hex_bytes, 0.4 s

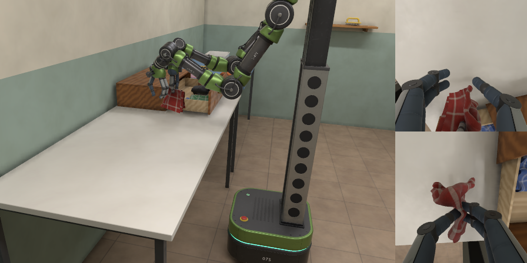R -118 464 1771, 0 100 0, 22 0 97, 0, tips 0 -8 146, 12 5 147, -12 6 147. L -188 455 1641, -1 100 0, -81 -1 59, 41, tips 0 30 146, 12 -29 147, -12 -28 147. Base. Camera 642, 1 37 93, 100 -3 0

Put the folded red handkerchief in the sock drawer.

802804801800800800FF08008008008008008008008008007FC804800800800800ACE8008008008008008008008008008B05C6804
